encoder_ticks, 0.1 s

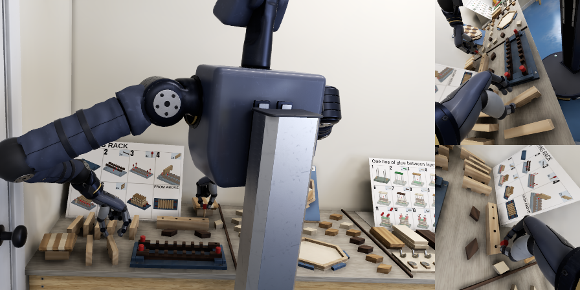R joints 69 40 -110 114 23 -45 63, 436 -64 957, 2 0 -100, 76 65 1, 3, tips 15 33 124, 16 58 125, 7 44 69, -10 40 61, -21 40 55. L joints -1 67 -31 110 94 -55 -75, 328 280 935, 0 0 -100, -2 100 0, 27, tips 15 -26 124, 24 -68 125, 6 -69 125, -10 -40 66, -21 -39 59. Torso joints 878. Base. Camera -812 469 1491, 89 -40 -22, -39 -92 9
2831,2505,799,3350,2311,1535,2767,3,15,33,124,16,58,125,7,44,69,-10,40,61,-21,40,55,2040,2811,1697,3298,3116,1421,1199,27,15,-26,124,24,-68,125,6,-69,125,-10,-40,66,-21,-39,59,878,0,0,2048

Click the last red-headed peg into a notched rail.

2863,2524,778,3430,2328,1525,2734,0,16,47,120,18,45,120,7,44,67,-10,40,59,-21,39,54,2022,2818,1697,3302,3119,1435,1187,29,15,-24,124,23,-69,125,6,-68,125,-10,-40,66,-21,-39,59,877,0,0,2048
